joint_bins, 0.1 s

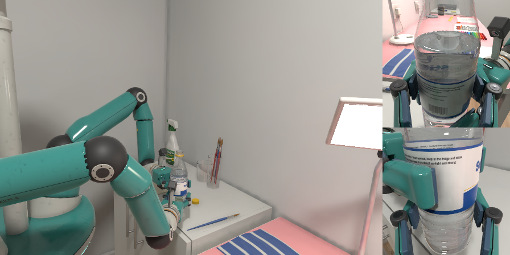R joints -26 78 92 112 65 11, 440 291 85, 0 100 0, 100 0 -1, 59. L joints 50 37 131 89 77 -3, 448 273 133, 76 -65 0, -65 -76 1, 60. Torso joints 486. Camera 612 -500 488, -17 97 -18, 98 18 4

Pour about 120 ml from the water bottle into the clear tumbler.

128 128 128 128 128 127 229 128 128 128 128 128 128 153 128
